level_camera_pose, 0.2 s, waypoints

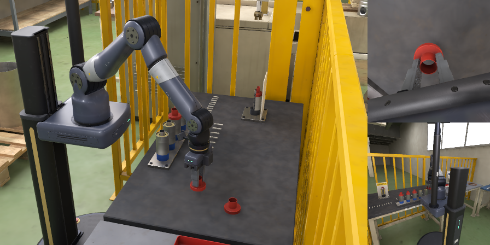R 51 844 1234, 0 100 0, 50 0 86, 28. Base. Camera 908, 0 45 89, 100 0 0
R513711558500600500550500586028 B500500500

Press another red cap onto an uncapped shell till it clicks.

R509705570500600500550500586000
